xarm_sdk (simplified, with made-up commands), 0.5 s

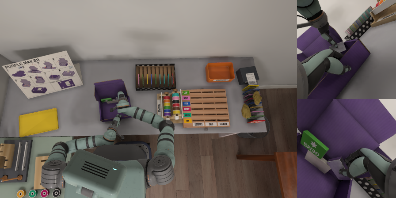R 489 6 896, 10 10 -99, 99 11 11, 9, tips 13 27 105, 18 49 105, 4 49 105. L 346 18 837, 32 -13 -94, -93 13 -33, 0, tips 13 -40 103, 19 -53 104, 4 -48 104. Base. Camera 102 -189 2206, 27 0 -96, -3 -100 -1
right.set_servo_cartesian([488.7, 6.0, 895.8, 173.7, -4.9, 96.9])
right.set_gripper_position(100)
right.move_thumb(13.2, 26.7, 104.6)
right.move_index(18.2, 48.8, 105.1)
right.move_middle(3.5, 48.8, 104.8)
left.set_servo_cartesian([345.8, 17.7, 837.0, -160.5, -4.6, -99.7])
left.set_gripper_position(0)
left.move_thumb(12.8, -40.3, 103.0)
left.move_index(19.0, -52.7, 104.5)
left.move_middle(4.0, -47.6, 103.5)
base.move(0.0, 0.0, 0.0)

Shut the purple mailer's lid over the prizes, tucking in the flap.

right.set_servo_cartesian([457.9, 10.8, 894.5, 176.2, 6.0, 96.9])
right.set_gripper_position(0)
right.move_thumb(13.9, 39.0, 100.9)
right.move_index(17.7, 42.7, 102.9)
right.move_middle(3.6, 46.8, 103.8)
left.set_servo_cartesian([345.5, 17.5, 836.4, -160.5, -4.6, -99.7])
left.move_thumb(12.2, -69.0, 84.2)
left.move_index(18.4, -43.7, 101.8)
left.move_middle(4.2, -30.6, 93.7)
base.move(0.2, 0.0, 0.0)
